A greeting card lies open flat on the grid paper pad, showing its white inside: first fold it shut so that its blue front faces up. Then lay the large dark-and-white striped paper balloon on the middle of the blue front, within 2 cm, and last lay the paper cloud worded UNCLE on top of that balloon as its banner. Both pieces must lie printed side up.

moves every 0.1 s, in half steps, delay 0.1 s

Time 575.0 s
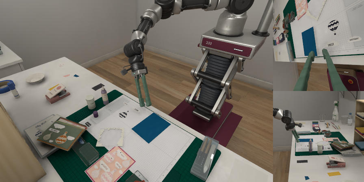C536 R507630397516583447435549558029e539534502

R482500508519502527500
R479500509518502529500
R479498509518502529500
R481498510520502530500
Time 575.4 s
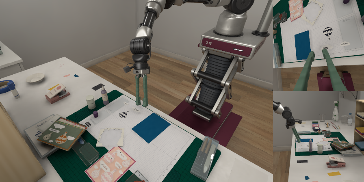C536 R502631398497591459428527564029e541520493

R482500508520502530500
R484498507516502525500
R486498508514502520500
R494498506509502512500
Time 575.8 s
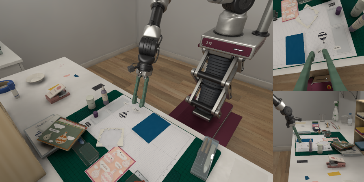C536 R497631400478593470426504567029e546509479

hold
hold
R502498504
hold
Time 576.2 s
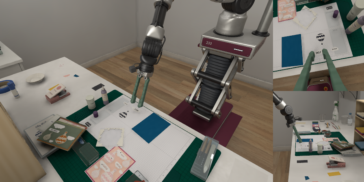C536 R497631400475593473427500568029e547508477

hold
R497516498
R489532496
R493536496
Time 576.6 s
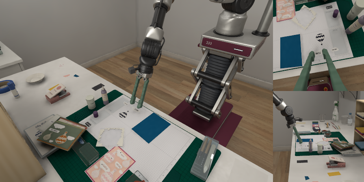C536 R495635400475593474427500568029e546512476

R500526500
R506512501
hold
hold
